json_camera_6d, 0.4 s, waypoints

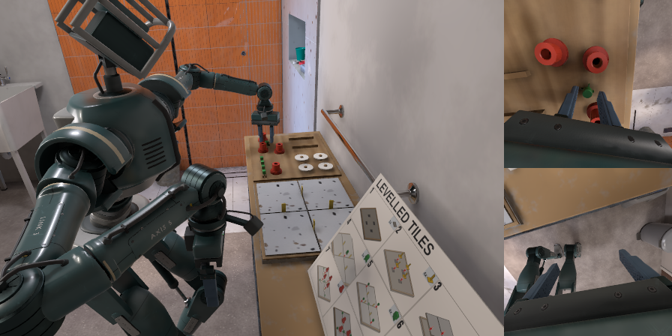R -72 212 697, 4 88 46, 1 46 -89, 110. L 62 -123 1520, 6 89 46, -95 -8 29, 36. Base. Camera 635, -5 -89 -46
{"right": {"position": [-0.072, 0.212, 0.697], "rotation": [0.999, -0.044, -0.011, 0.011, 0.464, -0.886], "gripper": 0.110}, "left": {"position": [0.062, -0.123, 1.520], "rotation": [-0.299, 0.456, -0.838, -0.952, -0.085, 0.294], "gripper": 0.036}, "base": [0.000, 0.000, 0.000]}

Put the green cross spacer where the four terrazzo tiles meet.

{"right": {"position": [-0.072, 0.212, 0.697], "rotation": [0.999, -0.044, -0.011, 0.010, 0.464, -0.886], "gripper": 0.110}, "left": {"position": [0.063, -0.116, 1.523], "rotation": [-0.297, 0.459, -0.837, -0.953, -0.083, 0.292], "gripper": 0.036}, "base": [0.000, 0.000, 0.000]}
